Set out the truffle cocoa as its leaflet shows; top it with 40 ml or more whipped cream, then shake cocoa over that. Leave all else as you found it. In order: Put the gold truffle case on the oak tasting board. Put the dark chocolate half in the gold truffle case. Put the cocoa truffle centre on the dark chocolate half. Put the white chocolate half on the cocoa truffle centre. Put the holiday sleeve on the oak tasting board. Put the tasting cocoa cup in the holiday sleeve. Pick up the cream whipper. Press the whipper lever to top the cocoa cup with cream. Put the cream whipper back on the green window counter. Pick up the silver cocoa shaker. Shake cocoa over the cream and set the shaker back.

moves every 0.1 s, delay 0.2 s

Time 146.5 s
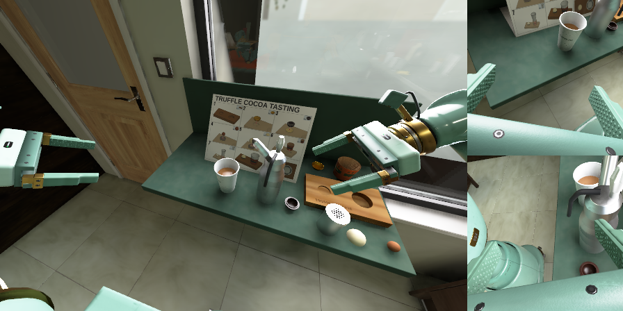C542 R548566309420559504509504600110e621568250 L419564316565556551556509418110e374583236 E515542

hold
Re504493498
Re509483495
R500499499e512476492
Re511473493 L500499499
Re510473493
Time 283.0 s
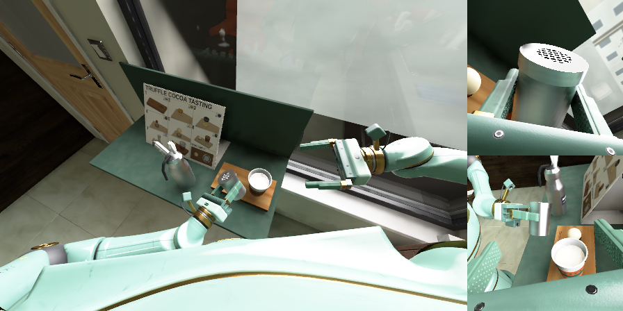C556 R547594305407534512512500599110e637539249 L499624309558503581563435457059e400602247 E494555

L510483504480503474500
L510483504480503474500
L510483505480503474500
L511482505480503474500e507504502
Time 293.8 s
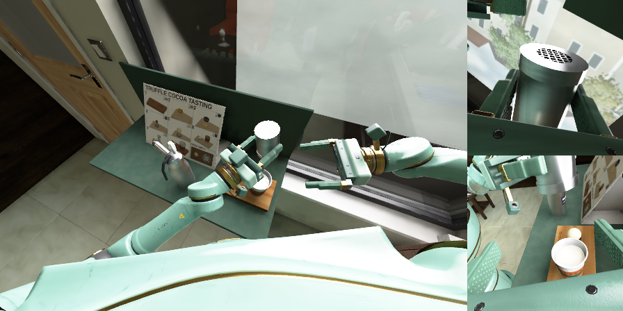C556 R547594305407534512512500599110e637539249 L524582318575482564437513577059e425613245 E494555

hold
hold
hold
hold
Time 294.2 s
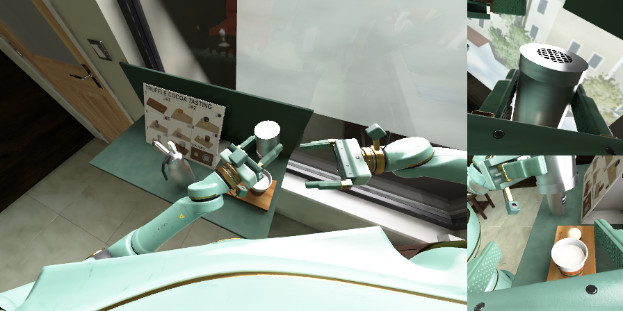C556 R547594305407534512512500599110e637539249 L524582318575482564437513577059e425613245 E494555

hold
hold
hold
hold
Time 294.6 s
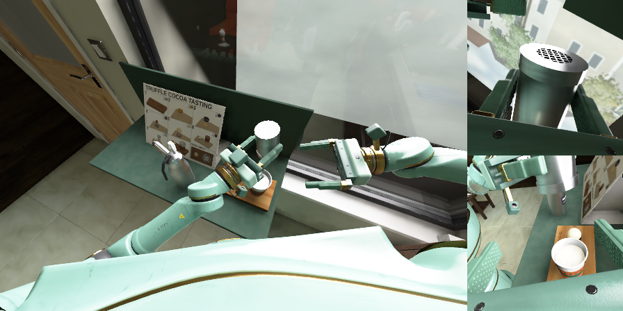C556 R547594305407534512512500599110e637539249 L524582318575482564437513577059e425613245 E494555

hold
hold
hold
hold
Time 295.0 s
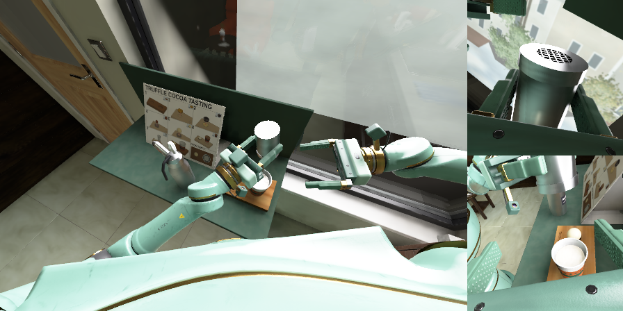C556 R547594305407534512512500599110e637539249 L524582318575482564437513577059e425613245 E494555

hold
hold
hold
hold
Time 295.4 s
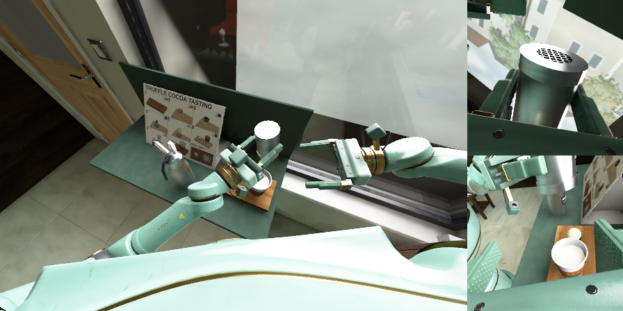C556 R547594305407534512512500599110e637539249 L524582318575482564437513577059e425613245 E494555

hold
hold
hold
hold
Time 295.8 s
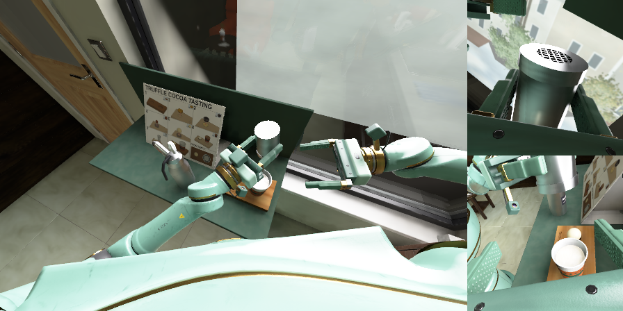C556 R547594305407534512512500599110e637539249 L524582318575482564437513577059e425613245 E494555

hold
L497504499507498506500
L494510498513496513500
L491515496518493518500
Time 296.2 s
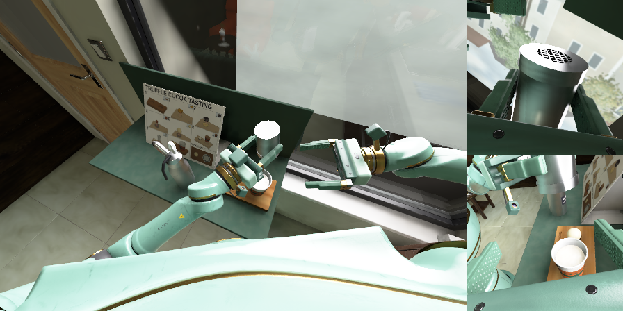C556 R547594305407534512512500599110e637539249 L523582318575483564436508576059e425613245 E494555

L489516495521492521500
L489517495522492523500
L490516495522492523500
L490516495522493523500
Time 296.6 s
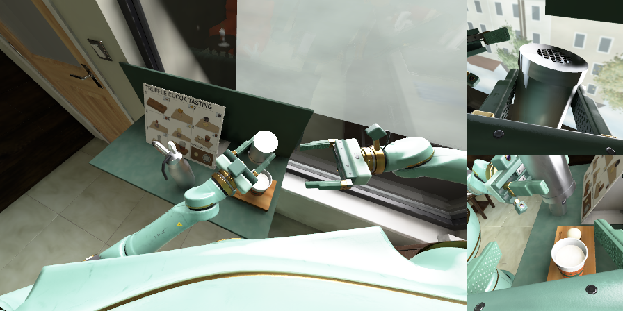C556 R547594305407534512512500599110e637539249 L520588317573485567432473568059e421613242 E494555

L490516495522493524500
L489517496521493524500
L489517496521493524500
L489517495521494524500
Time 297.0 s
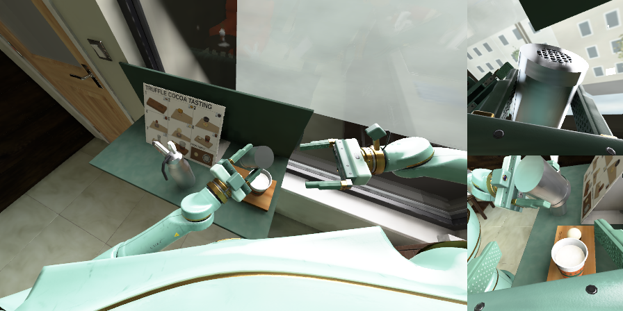C556 R547594305407534512512500599110e637539249 L515596315570489571446428543059e416612237 E494555

L490517495521494524500
L490516496520494524500e488496500
L490516496520494525500
L489517496520494525500
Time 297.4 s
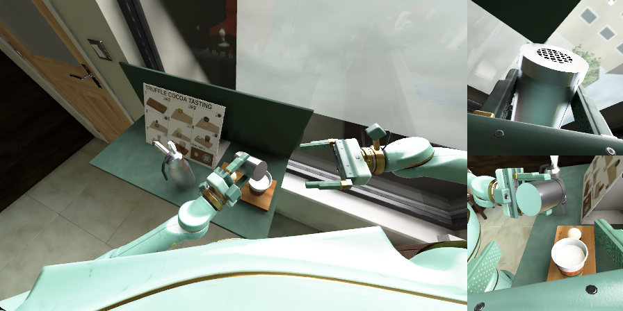C556 R547594305407534512512500599110e637539249 L511603313568492573471406516059e413611235 E494555

L489518495519495525500
L489517494519495526500
L489517495519495527500
L489517495519496527500
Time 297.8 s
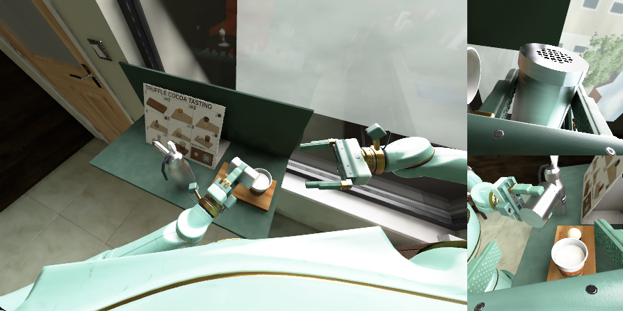C556 R547594305407534512512500599110e637539249 L505611311563496577513402484059e407609235 E494555

L489517496519496526500
L489517496519496526500
L489518495518496527500
L489517495517497527500e493496502
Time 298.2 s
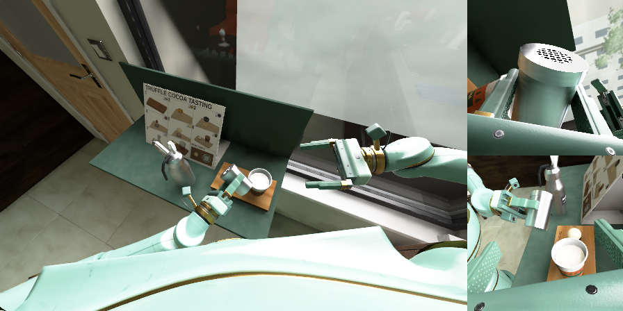C556 R547594305407534512512500599110e637539249 L501617309560498580546419463059e404607235 E494555

L490517495517497527500e494496502
L489517495517497528500e496497500
L488518495517497528500e496498498
L482528492516498527500e494497496
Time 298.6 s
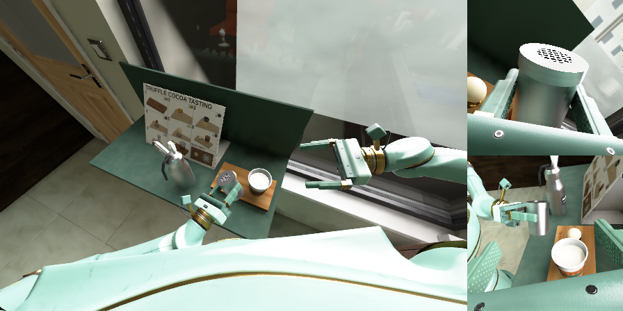C556 R547594305407534512512500599110e637539249 L497625307557501582574456450059e401606235 E494555

L477537489514498524500e494497494
L478541488508499515500e497499495
L482540490
L490535495
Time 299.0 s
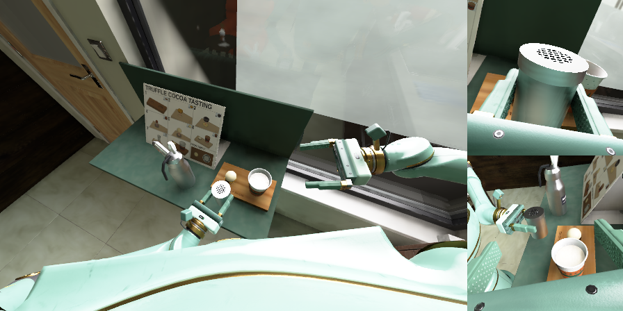C556 R547594305407534512512500599110e637539249 L489638303553504585585497447059e399605234 E494555

L497531498
L500523500
L500516500
L500508500500500500500
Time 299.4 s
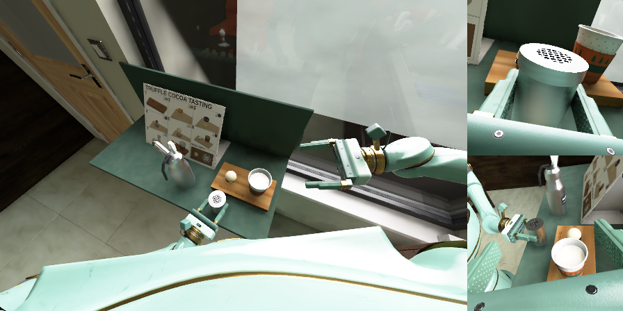C556 R547594305407534512512500599110e637539249 L485653301553504585585499447059e403607234 E494555

hold
hold
L500501500500500500521
hold
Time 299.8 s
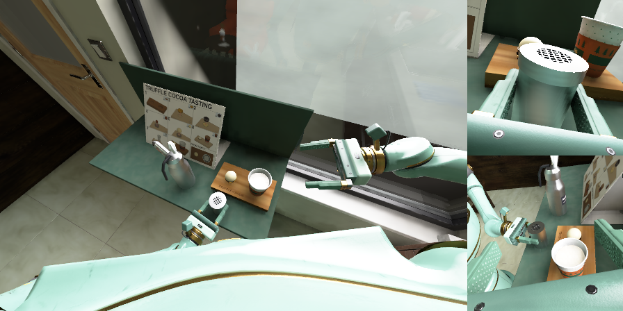C556 R547594305407534512512500599110e637539249 L485655302553504585585500447059e404607234 E494555

hold
L500499499
hold
hold
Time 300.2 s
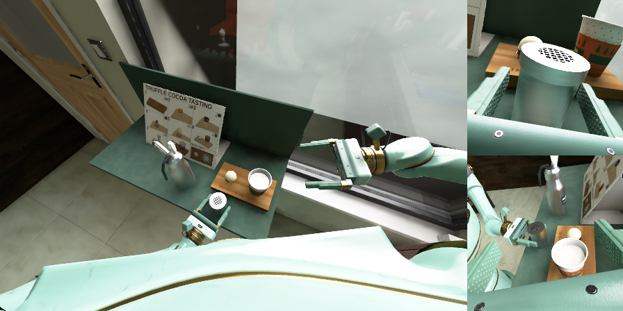C556 R547594305407534512512500599110e637539249 L485655301553503585585500447080e404608234 E494555

hold
hold
L493500490
L486499478
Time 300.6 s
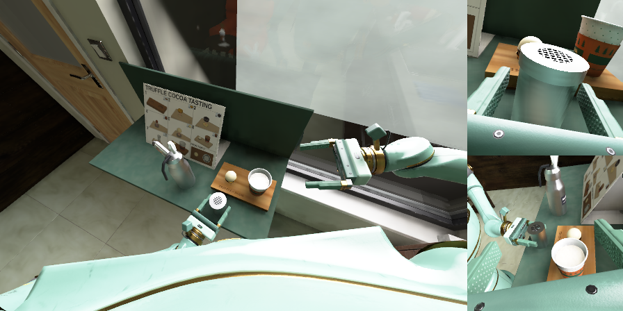C556 R547594305407534512512500599110e637539249 L485655301553504585585499447080e404607234 E494555

L480495468
L478490464
L480481465500499500500
L484473469
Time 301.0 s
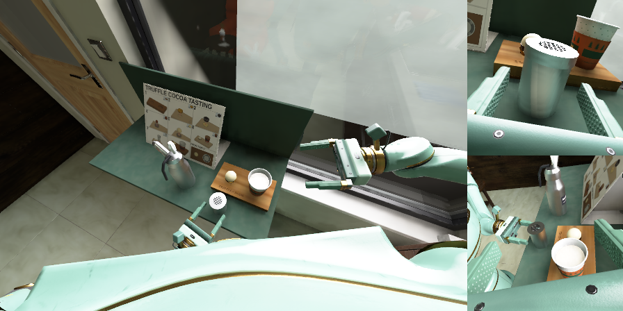C556 R547594305407534512512500599110e637539249 L479654291553504585585500447080e399605229 E494555

L488473477
L492478484
L496487492
hold
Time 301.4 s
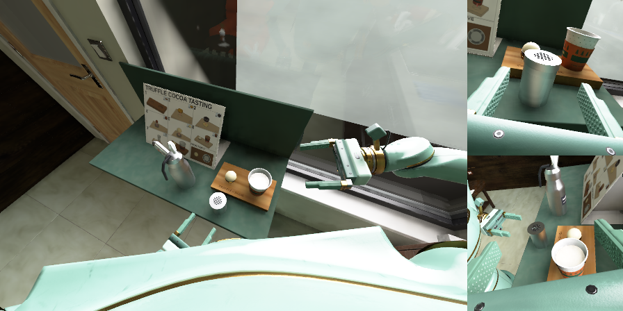C556 R547594305407534512512500599110e637539249 L472643279553505585585500447080e388597220 E494555

L500499500
hold
hold
hold
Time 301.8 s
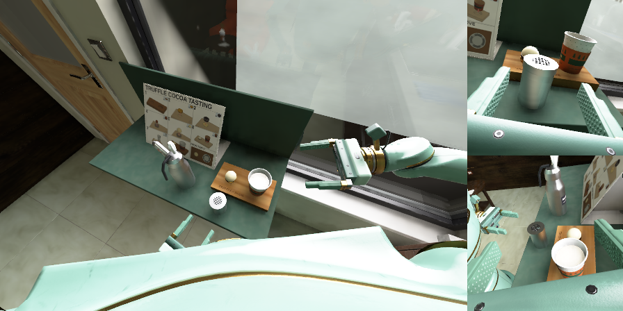C556 R547594305407534512512500599110e637539249 L472642278553504585585500447080e387596220 E494555

hold
hold
hold
hold
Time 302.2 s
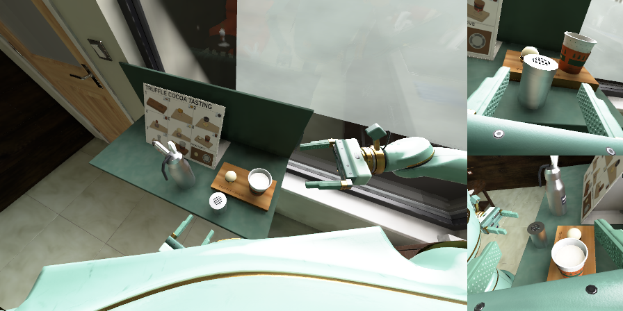C556 R547594305407534512512500599110e637539249 L472642278553504585585500447080e387596220 E494555

hold
hold
hold
hold
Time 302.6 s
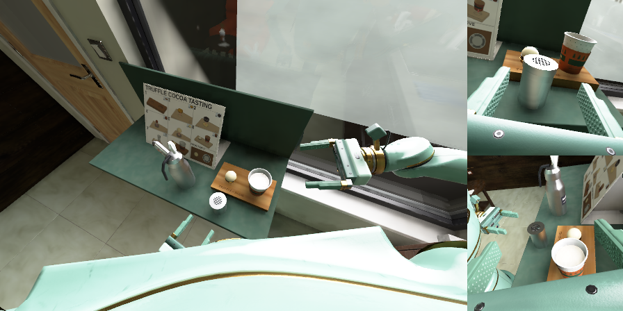C556 R547594305407534512512500599110e637539249 L472642278553504585585500447080e387596220 E494555

hold
hold
hold
hold
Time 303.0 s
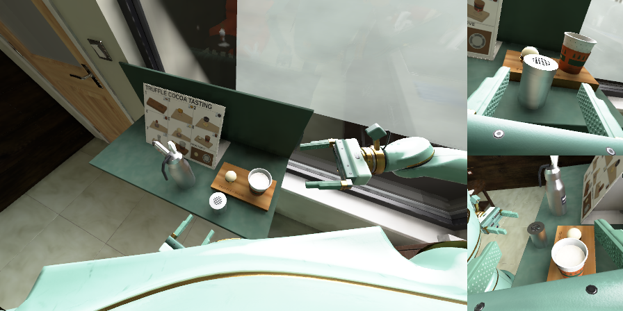C556 R547594305407534512512500599110e637539249 L472642278553504585585500447080e387596220 E494555

hold
hold
hold
hold
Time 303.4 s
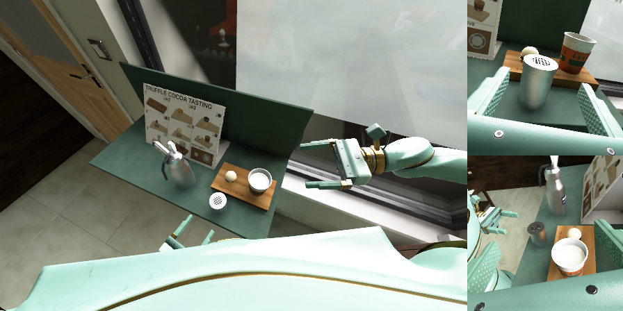C556 R547594305407534512512500599110e637539249 L472642278553504585585500447080e387596220 E494555

done
